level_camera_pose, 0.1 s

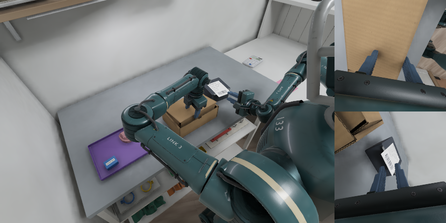R 272 614 640, -40 31 86, 4 -93 36, 22. L 73 607 546, -6 99 10, 54 11 -84, 56. Base. Camera 717, -5 74 67, 100 7 0
R568654410460531586504407536022 L518652387494599510554511416056 B500500500

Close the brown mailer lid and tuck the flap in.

R568657412461531587492405530022 L518657386504600491553491416047
